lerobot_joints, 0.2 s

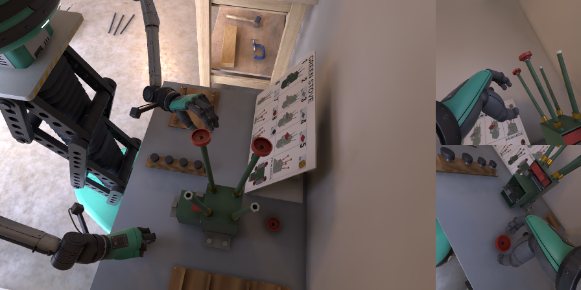R joints -29 25 6 88 66 -38 -63, 264 -335 35, -1 1 -100, 87 50 0, 60, tips 15 10 124, 23 84 125, 6 84 125, -10 40 66, -21 39 60. L joints 35 24 -97 81 -93 -67 151, 430 -65 272, 76 -58 -30, -37 -1 -93, 54, tips 15 -12 124, 24 -81 125, 6 -81 125, -10 -40 66, -21 -39 60. Torso joints 446. Base. Camera 511 -445 883, -7 49 -87, 99 17 2
{"right_j1.pos": -28.8, "right_j2.pos": 25.5, "right_j3.pos": 6.4, "right_j4.pos": 87.6, "right_j5.pos": 66.4, "right_j6.pos": -37.6, "right_j7.pos": -62.6, "right_grip.pos": 62, "right_thumb_x.pos": 14.8, "right_thumb_y.pos": 9.5, "right_thumb_z.pos": 124.4, "right_index_x.pos": 23.4, "right_index_y.pos": 84.4, "right_index_z.pos": 125.5, "right_middle_x.pos": 5.8, "right_middle_y.pos": 84.2, "right_middle_z.pos": 125.0, "right_ring_x.pos": -9.7, "right_ring_y.pos": 40.4, "right_ring_z.pos": 66.1, "right_little_x.pos": -21.4, "right_little_y.pos": 38.9, "right_little_z.pos": 59.6, "left_j1.pos": 35.0, "left_j2.pos": 24.2, "left_j3.pos": -97.2, "left_j4.pos": 80.6, "left_j5.pos": -93.5, "left_j6.pos": -67.1, "left_j7.pos": 151.3, "left_grip.pos": 56, "left_thumb_x.pos": 15.0, "left_thumb_y.pos": -12.3, "left_thumb_z.pos": 124.3, "left_index_x.pos": 24.1, "left_index_y.pos": -80.8, "left_index_z.pos": 125.3, "left_middle_x.pos": 5.9, "left_middle_y.pos": -81.2, "left_middle_z.pos": 125.2, "left_ring_x.pos": -10.2, "left_ring_y.pos": -40.5, "left_ring_z.pos": 66.0, "left_little_x.pos": -21.3, "left_little_y.pos": -38.7, "left_little_z.pos": 59.6, "t1.pos": 446.1, "forward.pos": 0.0, "left.pos": 0.0, "turn_left.pos": 0.0}

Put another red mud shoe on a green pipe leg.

{"right_j1.pos": -27.4, "right_j2.pos": 24.9, "right_j3.pos": 5.6, "right_j4.pos": 84.7, "right_j5.pos": 67.6, "right_j6.pos": -36.6, "right_j7.pos": -65.0, "right_grip.pos": 62, "right_thumb_x.pos": 15.0, "right_thumb_y.pos": 9.6, "right_thumb_z.pos": 124.4, "right_index_x.pos": 23.5, "right_index_y.pos": 84.3, "right_index_z.pos": 125.5, "right_middle_x.pos": 5.8, "right_middle_y.pos": 84.3, "right_middle_z.pos": 125.0, "right_ring_x.pos": -9.8, "right_ring_y.pos": 40.7, "right_ring_z.pos": 66.1, "right_little_x.pos": -21.1, "right_little_y.pos": 38.9, "right_little_z.pos": 60.3, "left_j1.pos": 35.0, "left_j2.pos": 24.2, "left_j3.pos": -97.2, "left_j4.pos": 80.6, "left_j5.pos": -93.4, "left_j6.pos": -67.1, "left_j7.pos": 151.3, "left_grip.pos": 56, "left_thumb_x.pos": 15.2, "left_thumb_y.pos": -11.7, "left_thumb_z.pos": 124.2, "left_index_x.pos": 24.1, "left_index_y.pos": -80.9, "left_index_z.pos": 125.3, "left_middle_x.pos": 5.9, "left_middle_y.pos": -81.2, "left_middle_z.pos": 125.1, "left_ring_x.pos": -10.2, "left_ring_y.pos": -40.6, "left_ring_z.pos": 65.4, "left_little_x.pos": -20.9, "left_little_y.pos": -38.7, "left_little_z.pos": 59.8, "t1.pos": 446.1, "forward.pos": 0.0, "left.pos": 0.2, "turn_left.pos": 0.0}
